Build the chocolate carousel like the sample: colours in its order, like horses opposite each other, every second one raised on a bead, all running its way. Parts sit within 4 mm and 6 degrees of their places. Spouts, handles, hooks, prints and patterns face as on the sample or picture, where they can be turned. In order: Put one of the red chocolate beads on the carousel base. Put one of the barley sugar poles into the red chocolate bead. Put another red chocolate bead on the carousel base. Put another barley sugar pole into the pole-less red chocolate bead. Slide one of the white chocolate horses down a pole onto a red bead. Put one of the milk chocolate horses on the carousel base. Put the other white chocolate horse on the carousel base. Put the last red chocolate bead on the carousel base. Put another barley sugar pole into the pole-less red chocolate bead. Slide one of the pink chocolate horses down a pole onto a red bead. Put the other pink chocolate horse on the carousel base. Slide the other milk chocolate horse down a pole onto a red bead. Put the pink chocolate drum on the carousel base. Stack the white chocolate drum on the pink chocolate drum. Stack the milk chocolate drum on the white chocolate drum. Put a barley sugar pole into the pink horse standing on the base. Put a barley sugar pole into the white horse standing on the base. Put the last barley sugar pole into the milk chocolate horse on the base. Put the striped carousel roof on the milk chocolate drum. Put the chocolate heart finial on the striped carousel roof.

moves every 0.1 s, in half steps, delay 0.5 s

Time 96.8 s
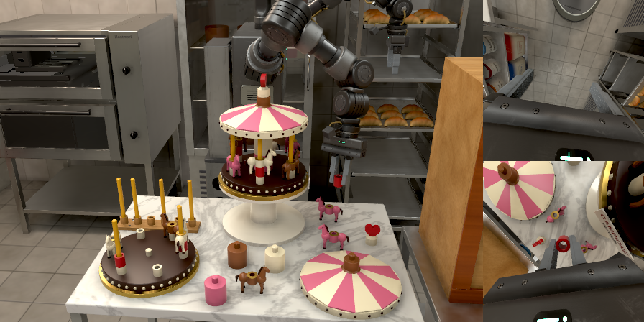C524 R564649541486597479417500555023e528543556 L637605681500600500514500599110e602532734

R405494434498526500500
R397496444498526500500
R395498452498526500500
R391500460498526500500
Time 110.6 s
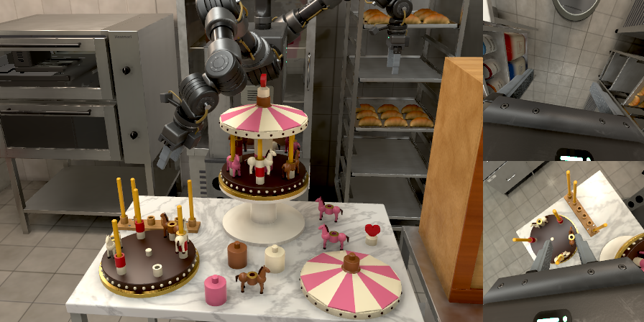C524 R454624524457587523548500588044e486536565 L637605680500600500514500599110e602532734

R611482468e592504492
R613484472500496498500e592508494
R614484476498496498500e588508498
R614484482498496498500
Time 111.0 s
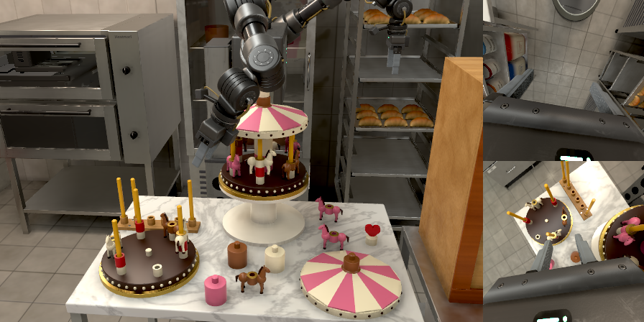C524 R476620517457588521545500589044e502534562 L637605680500600500514500599110e602532734

R614486490498496498500
R614488498500496498500
R614492512500496496500
R612496526498496496500
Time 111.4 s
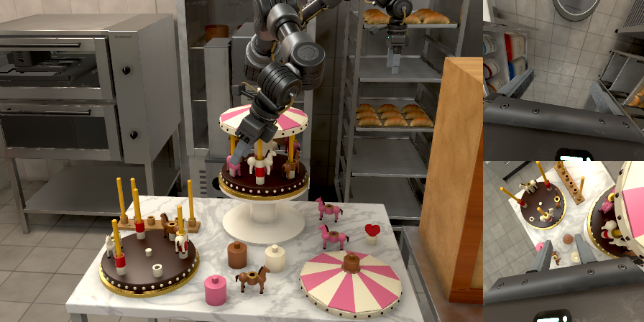C524 R499617511457588520543500590044e521536560 L637605680500600500514500599110e602532734

R607496542498496498500
R599498556500496498500
R593498566500496498500
R587500576500496496500
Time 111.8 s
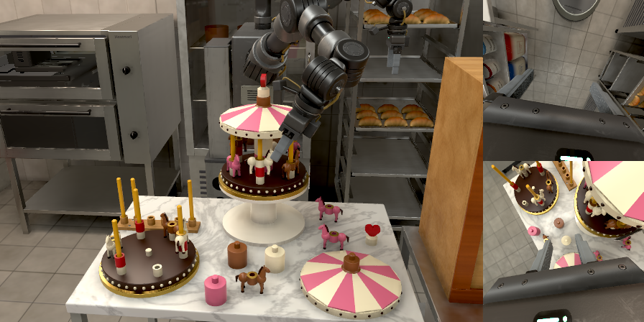C524 R523614510457588519540500592044e539538561 L637605680500600500514500599110e602532734

R579502585500496498500
R568506591500496498500
R558520593500496498500
R548540593e472496494
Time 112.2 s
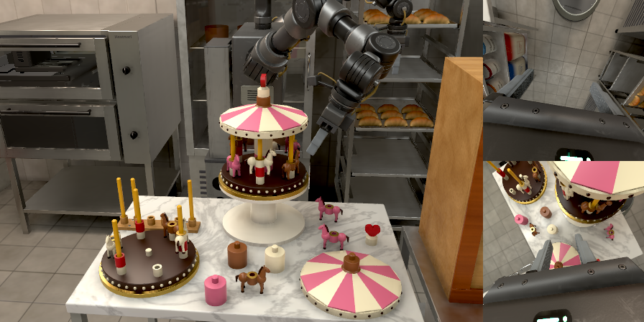C524 R544614519458589517537500593044e548536567 L637605680500600500514500599110e602532734

R533564585500498498500e472514478
R521582574500498498500e477530466
R507596562e483546458
R499604554502498498500e491556456
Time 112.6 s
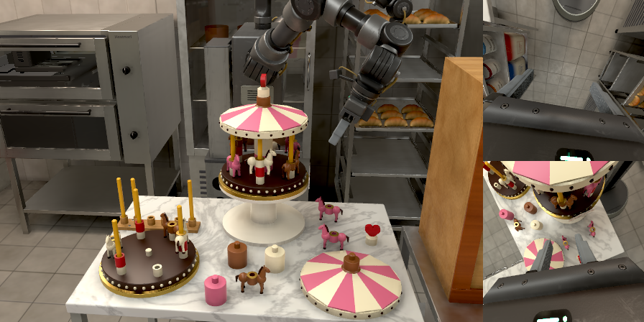C524 R559615537458590515534500594044e548530571 L637605680500600500514500599110e602532734

R495610546e501562458
R495610540e511562464
R495608534500500498500
R498604526
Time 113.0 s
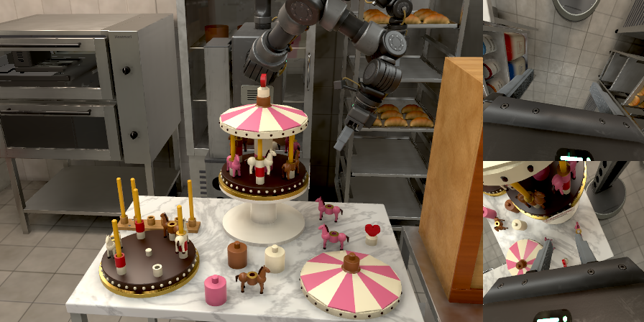C524 R565628554459590513532501595044e543532568 L637605681500600500514500599110e602532734

R498590516
R498574508
R500550504
R500530504
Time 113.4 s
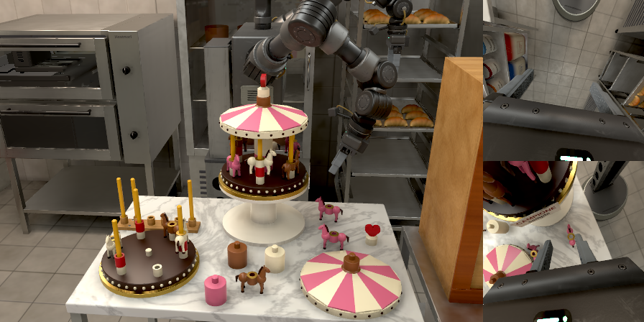C524 R564651563459590513531500595044e545544560 L637605680500600500514500599110e602532734

R500512502500500498500
hold
R500500500
hold
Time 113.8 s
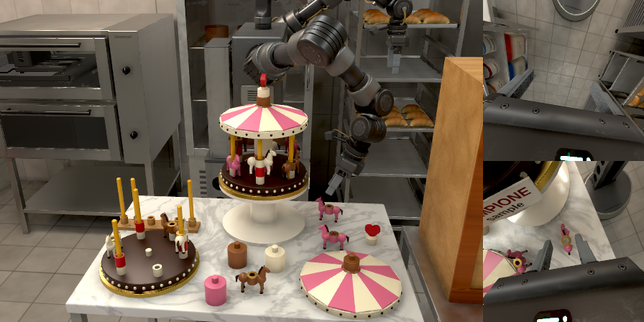C524 R563668566459590513531500595044e550556556 L637605680500600500514500599110e602532734

hold
hold
R500514500
R500530500
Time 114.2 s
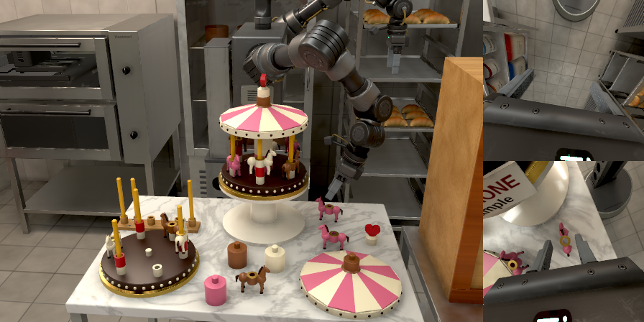C524 R564671566460591513531500595044e551559556 L637605680500600500514500599110e602532734

R498550500
R500560500
R500552500
R502536500
hold
